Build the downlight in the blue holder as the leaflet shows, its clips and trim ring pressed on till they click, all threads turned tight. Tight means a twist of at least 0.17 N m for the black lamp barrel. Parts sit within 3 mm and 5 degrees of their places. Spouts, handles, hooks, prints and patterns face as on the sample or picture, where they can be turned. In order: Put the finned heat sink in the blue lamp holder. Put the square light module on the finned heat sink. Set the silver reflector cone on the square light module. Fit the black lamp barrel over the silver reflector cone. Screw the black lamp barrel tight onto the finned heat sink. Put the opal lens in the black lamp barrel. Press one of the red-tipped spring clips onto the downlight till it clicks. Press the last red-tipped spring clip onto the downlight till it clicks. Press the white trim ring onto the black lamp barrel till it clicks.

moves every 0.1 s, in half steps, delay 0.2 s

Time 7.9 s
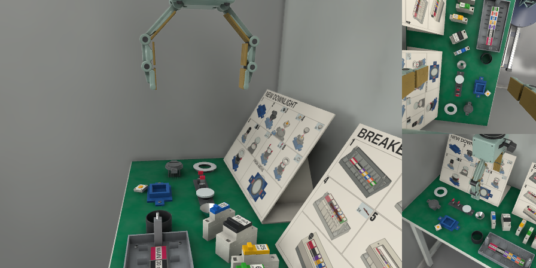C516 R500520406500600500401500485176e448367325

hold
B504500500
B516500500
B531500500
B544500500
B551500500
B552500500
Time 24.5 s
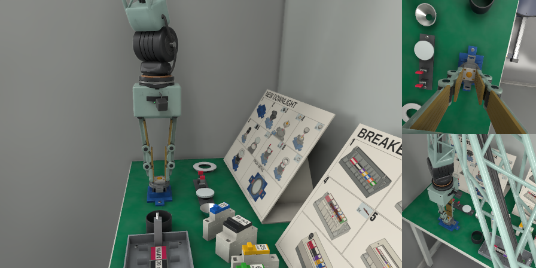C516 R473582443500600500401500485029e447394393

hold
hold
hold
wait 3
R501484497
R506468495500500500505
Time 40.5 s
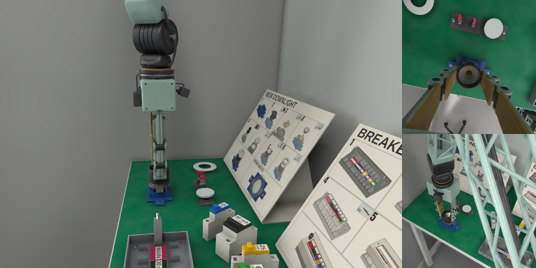C516 R472578443500600500522500403057e447391390

R500502500
R500500500
hold
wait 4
R501500502500516500500
R501502502500534500500
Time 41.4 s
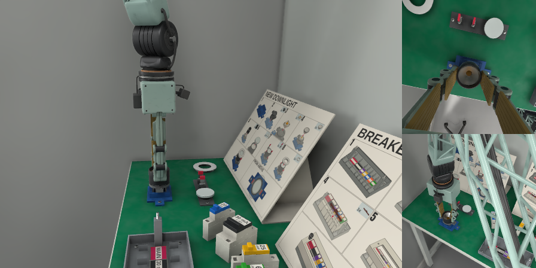C516 R472579443500600500522500403057e447391391

R500502500500554500500
R500502500500572500500
R500502500500580500500
R500502500500580500500
R500502500500580500500
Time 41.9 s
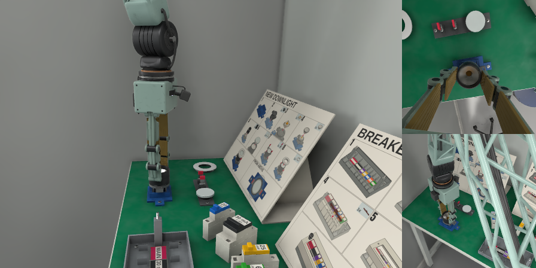C516 R472579443500600500475500403057e447392391

R500502500500580500500
R500502500500580500500
R500502500500580500500
R500502500500580500500
R500502500500580500500
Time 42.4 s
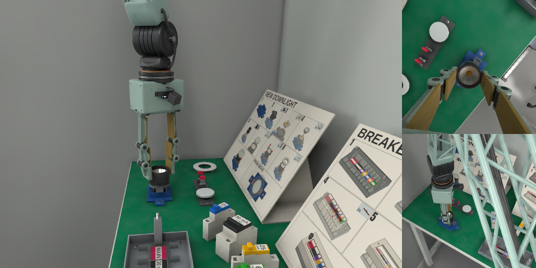C516 R472579443500600500415500448057e447392391

R500502500500580500500
R499502498500580500500
R499502498500580500500
R500502500500580500500
R498502501500580500500
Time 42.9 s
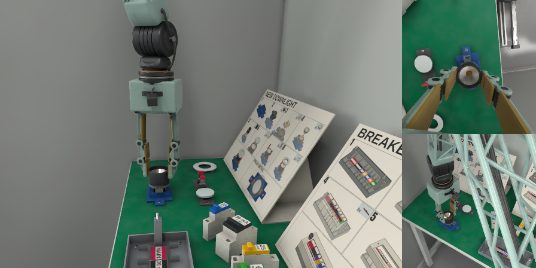C516 R472579443500600500403500522057e447392391

R498502501500580500500
R500502500500580500500
R500502500501578502500
R500502500501578502500
R500502500500580500500
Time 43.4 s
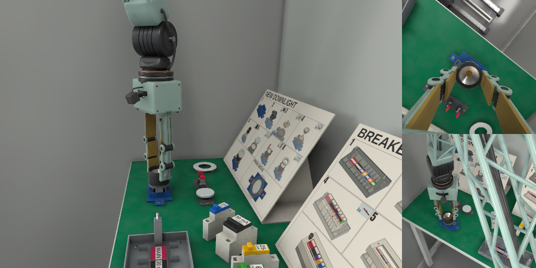C516 R472579443500600500446500584057e446392391

R498502501500580500500
R498502501500580500500
R500502500500580500500
R500502500500580500500
R500502500503582501500
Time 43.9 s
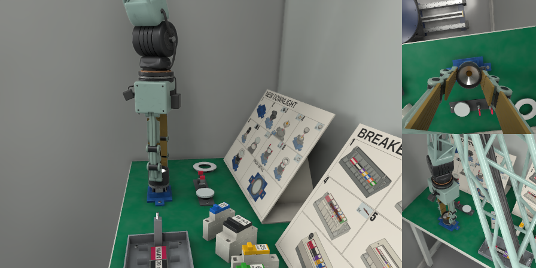C516 R472579443500600500520500598057e447392391

R498502501502580499500
R499502503500578500500
R499502503500580500500
R501502502500580500500
R501502502500580500500
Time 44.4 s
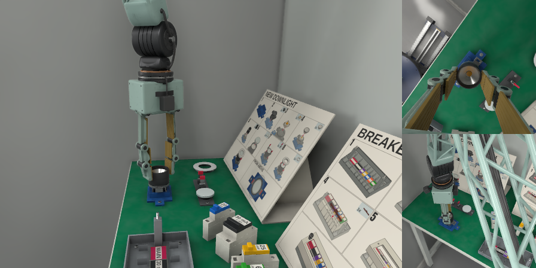C516 R472579443500600500578500562057e446392391

R501502502503580501500
R500502500502570499500
R500502500502556499500
R501502502500536500510
R501502502
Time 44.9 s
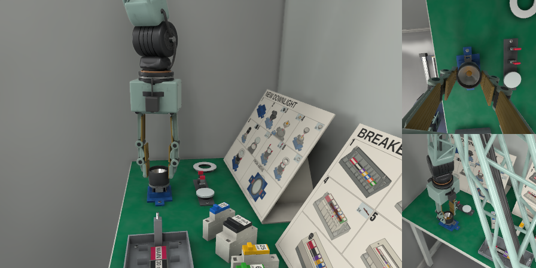C516 R472579443500600500600500493057e447392391

R498502501500502500500
hold
R500498500500484500500
R501500502500456500500
R500500500500434500500
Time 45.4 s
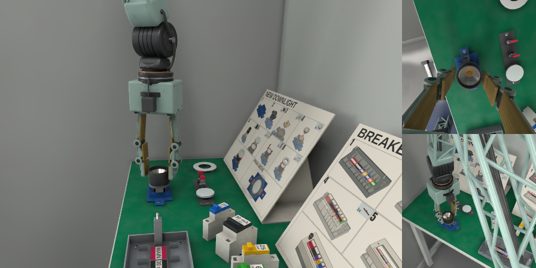C516 R472579443500600500598500478067e447392391

R500500500500424500500
R500500500500422500500
R500500500500422500500
R500500500500422500500
R500500500500422500500
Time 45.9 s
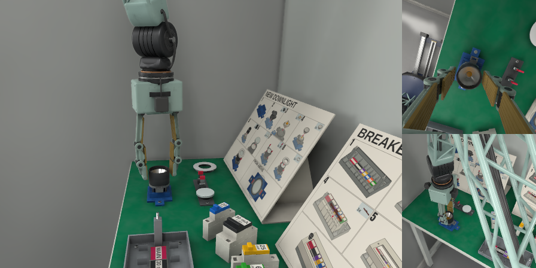C516 R472579443500600500591500542067e447392391

R500500500500422500500
R500500500500422500500
R500500500500424500500
R500500500500422500500
R500500500500422500500
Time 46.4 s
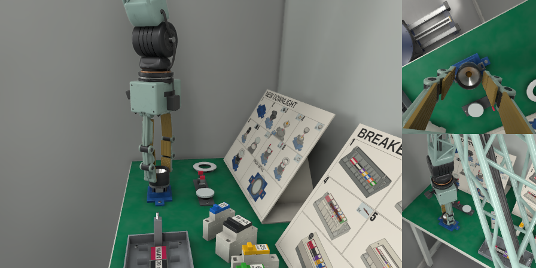C516 R472579443500600500538500593067e447392391

R500500500500422500500
R500500500500422500500
R500500500500422500500
R502500499500422500500
R502500499500422500500
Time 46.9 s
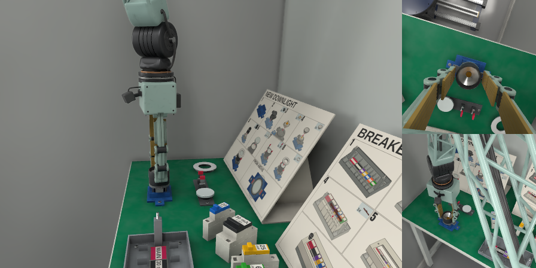C516 R472579443500600500464500593067e447392391

R500500500500424500500
R500500500500424500500
R500500500500422500500
R500500500500422500500
R500500500500422500500
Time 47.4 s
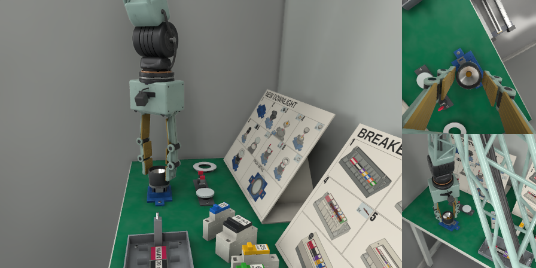C516 R472579443500600500410500544067e447392391

R500500500500422500500
R500500500500422500500
R500500500500422500500
R500500500500422500500
R500500500502422499500
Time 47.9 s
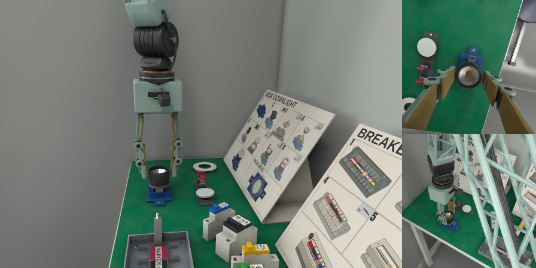C516 R472579443499600500403499478067e447392391

R500500500502422499500
R500500500500422500500
R500500500500422500500
R500500500500424500500
R500500500499424498500
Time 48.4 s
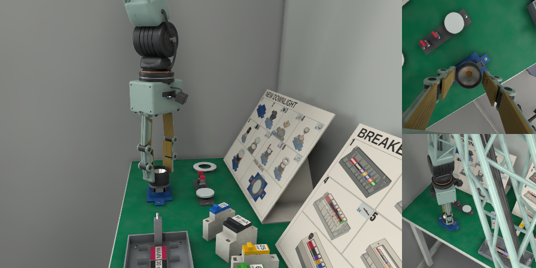C516 R472579443500600500445500417067e447392391

R500500500500422500500
R500500500500422500500
R500500500500422500500
R498500501500422500500
R500500500500424500500
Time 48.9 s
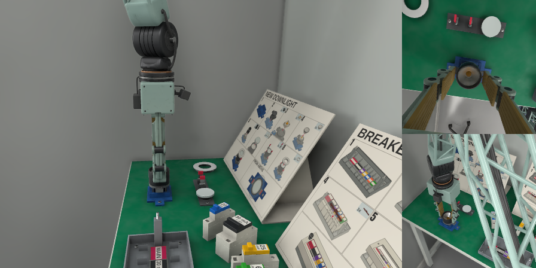C516 R473579443500600500524500403067e447392391

R500500500500428500500
R500500500500442500500
R500500500500470500500
hold
hold
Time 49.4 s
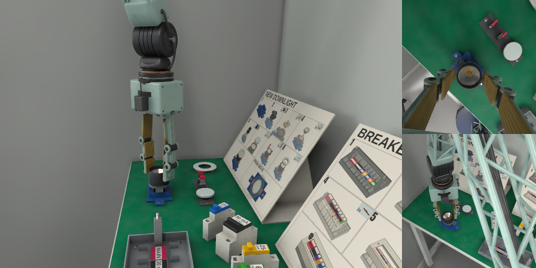C516 R472579443500600500575500434067e447392391

R500500500500502500485
hold
hold
hold
hold
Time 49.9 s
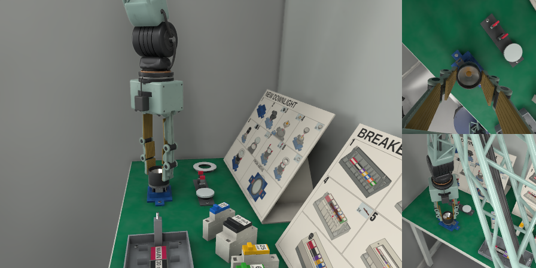C516 R472579443500600500577500436057e447392391

R500500500500518500500
R500500500500540500500
R500500500500558500500
R500500500500572500500
R500500500500578500500
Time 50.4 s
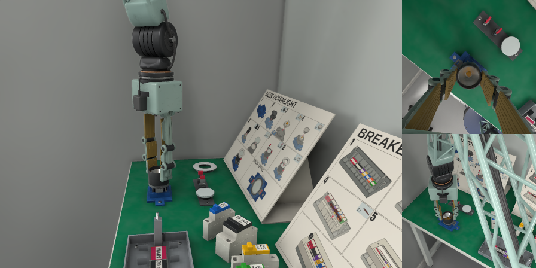C516 R472579443500600500563500422056e447392391

R500500500500578500500
R500500500500580500500
R500500500500580500500
R500500500500578500500
R500500500500578500500
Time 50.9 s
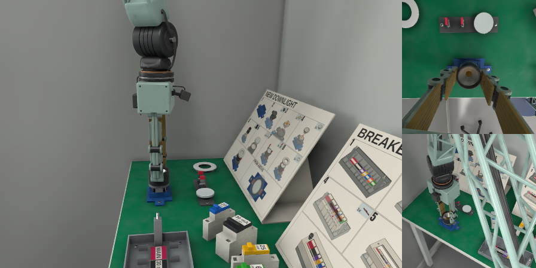C516 R472579443500600500500500400056e447392391

R500500500500580500500
R500500500500580500500
R500500500500578500500
R500500500500578500500
R501500502500580500500
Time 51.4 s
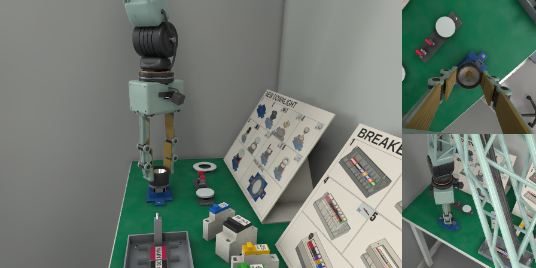C516 R472579443500600500425500434056e447392391

R501500502500580500500
R500500500500580500500
R498500501500578500500
R498500501500578500500
R500500500500580500500
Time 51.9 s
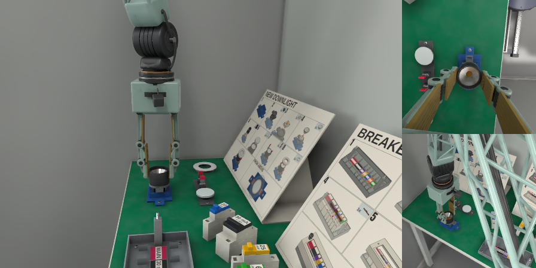C516 R472579443500600500400500504056e447392391

R500500500500580500500
R500500500500580500500
R500500500500578500500
R500500500502578499500
R500502500502580499500
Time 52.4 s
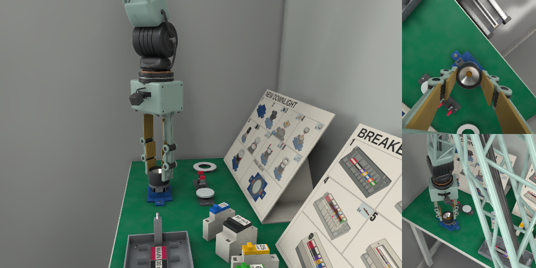C516 R472579443500600500426500567056e447392391

R500500500500580500500
R501500502499580503500
R500500500501580502500
R500500500502580499500
R498500501500578500500
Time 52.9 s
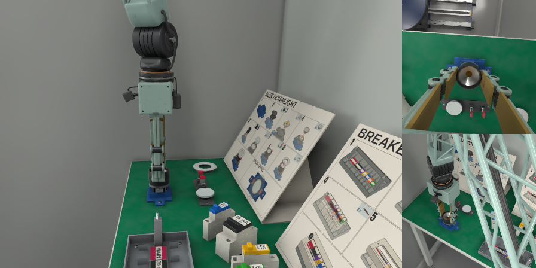C516 R473579443500600500500500600056e447392391

R499500503500578500500
R501500502500580500500
R500500500500580500500
R500500500501578502500
R500500500500578500500
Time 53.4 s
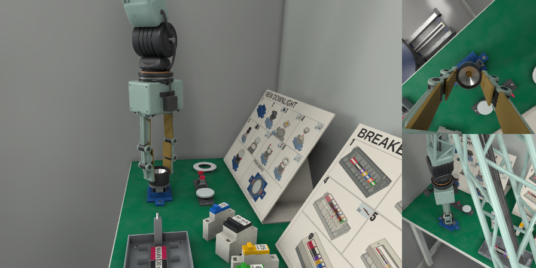C516 R472580443500600500570500572056e447392391

R500500500500580500500
R498500501500580500500
R500500500502576499500
R500500500502562499500
R500500500500544500510
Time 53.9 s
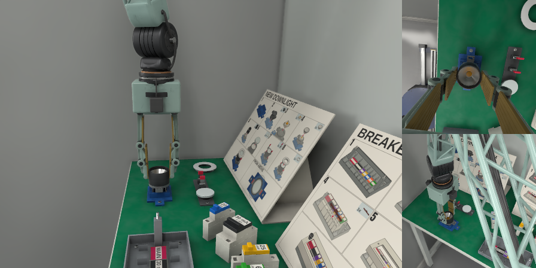C516 R472580443500600499599500511056e447392391

R500500500500522500500
R500500500500506500500
hold
R501502502500494500500
R500500500500470500500
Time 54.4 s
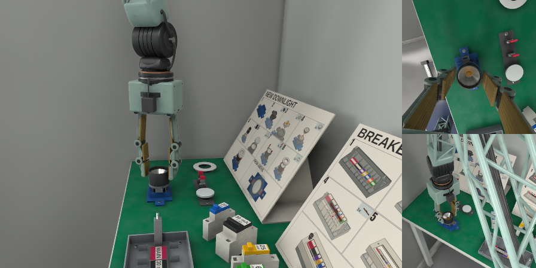C516 R472580443500600500597500476066e447392391

R500500500500446500500
R500500500500434500500
R500500500500428500500
R500500500500424500500
R500500500500424500500
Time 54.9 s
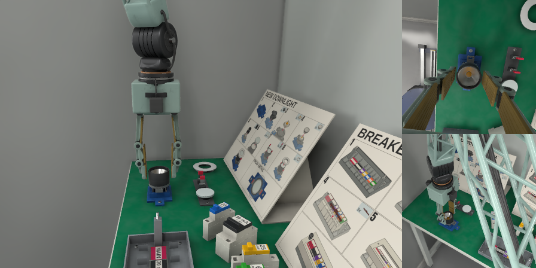C516 R472580443500600500599500511066e447392391

R500500500500424500500
R500500500500424500500
R500500500500424500500
R500500500500424500500
R500500500500426500500
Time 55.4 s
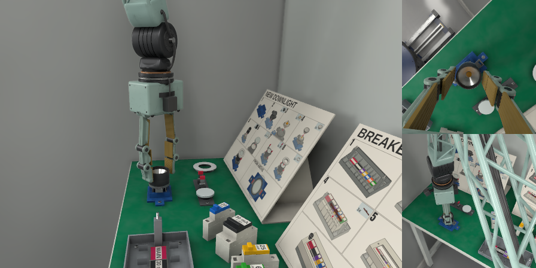C516 R472580443500600500567500575066e447392391

R500500500500426500500
R500500500500424500500
R500500500500426500500
R500500500500432500500
R500500500500442500500
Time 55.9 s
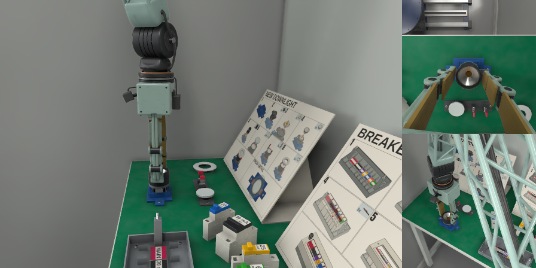C516 R472580443500600501499499600066e447392391

R500500500500468500500
hold
hold
R500500500500502500486
hold
hold
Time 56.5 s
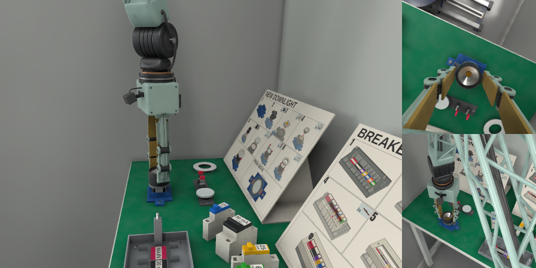C516 R472580443500600501459499591066e447392391

hold
hold
hold
R500500500500504500495
R500500500500522500500
R500500500500542500500
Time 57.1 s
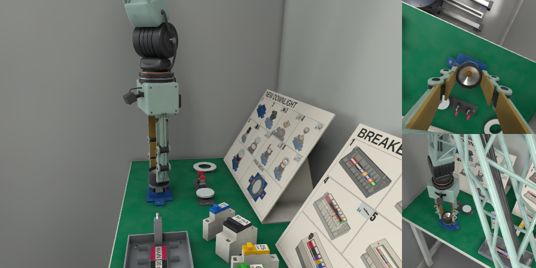C516 R472580443500600500460499592056e447392391

R500500500500562500500
R500500500500576500500
R498500501500580500500
R498500501500580500500
R500500500500580500500
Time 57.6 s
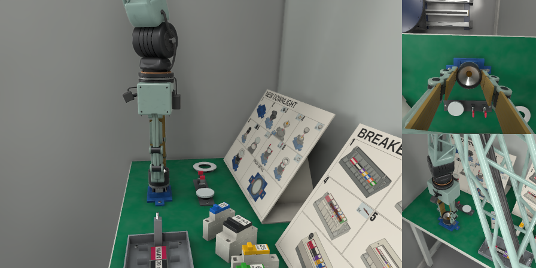C516 R472580443500600500505500600056e447392391

R500500500500580500500
R500500500500578500500
R500500500500576500500
R500500500501564502500
R498500501501550502500
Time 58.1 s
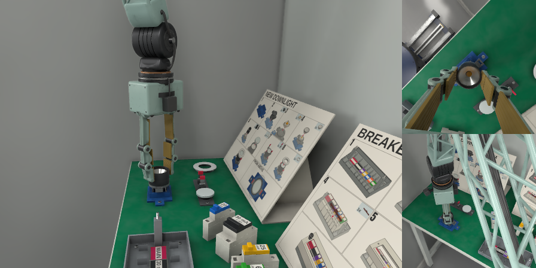C516 R472580443500600500568500574056e447392391

R498500501500546500500
R498500501500544500500
R500500500501538502500
R500502500501534502500
R500502500500524500500
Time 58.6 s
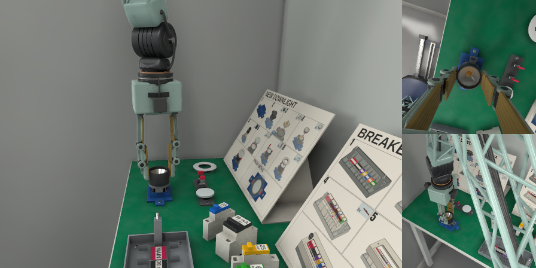C516 R472580443501600499596500526057e446392391

hold
hold
R499502498500506500511
hold
hold
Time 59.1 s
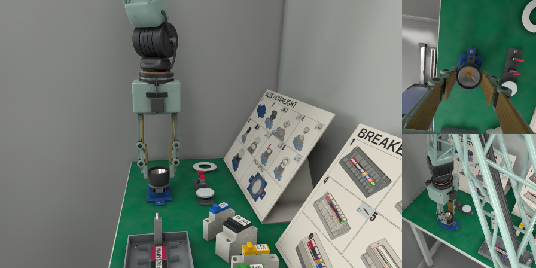C516 R472580443500600500599500514057e447392391

hold
hold
hold
R500480500
R503462501
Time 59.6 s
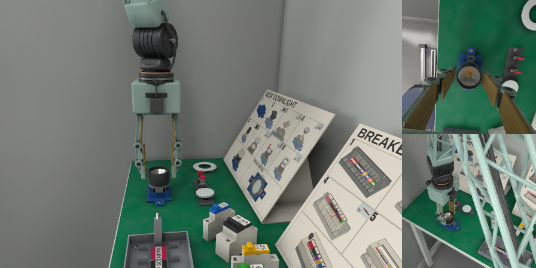C516 R472580443500600500599500512068e447392391

R512452498
R527458495500500500497
R558472490
R585490486500500500496
R598512485
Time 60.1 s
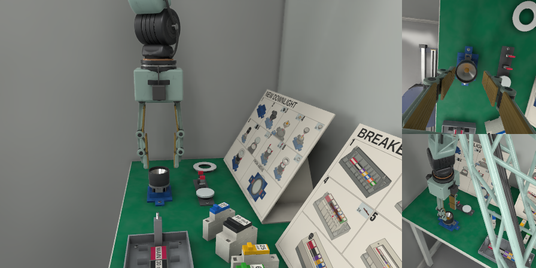C516 R474572443500600500599500511068e446387386

R596528486
R584548488499498498500
R567560490
R539556493
R517542498503500496497
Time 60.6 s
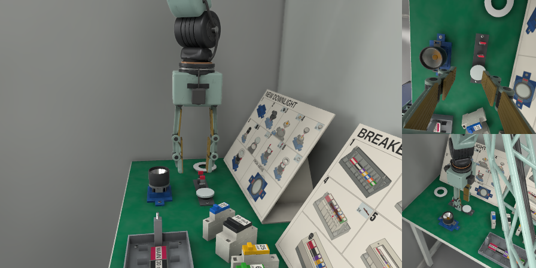C516 R499575439499600500599501512064e462393384

R504524498503500496497
hold
hold
R498500501499500498500
hold
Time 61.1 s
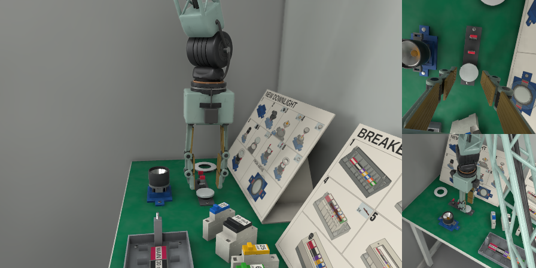C516 R505584438499600500599501512061e468400386

hold
hold
R500510500
R500518500
R501522502
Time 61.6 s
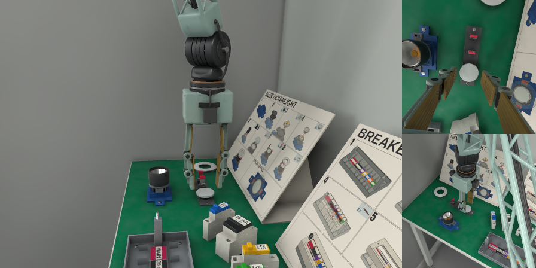C516 R505584438500600500599500512061e468400387

R500520500
R500512500
R500504500
R500500500
R500502500500500500486
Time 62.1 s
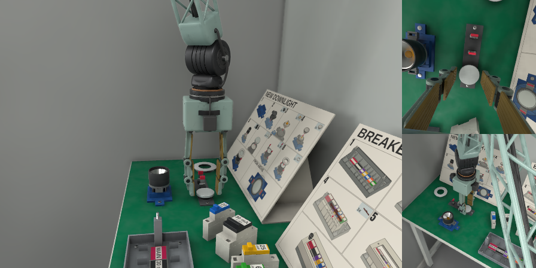C516 R505589438500600500599500512061e469404389

hold
hold
hold
hold
hold
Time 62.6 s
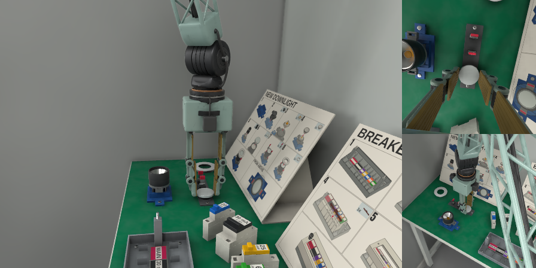C516 R505590438500600500599500512049e469404389

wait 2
R500484500
R498466501
R488444502
R471436506
R447436507
R429444510
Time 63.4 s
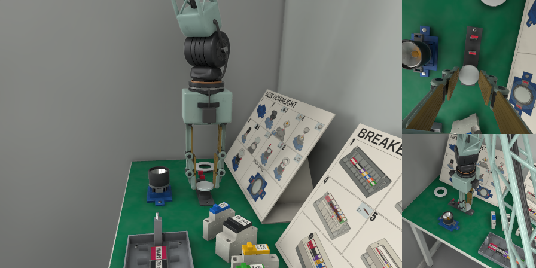C516 R504583438500600500599500512049e467399386

R417458514
R413472514
R417490514
R427502511
R450516508
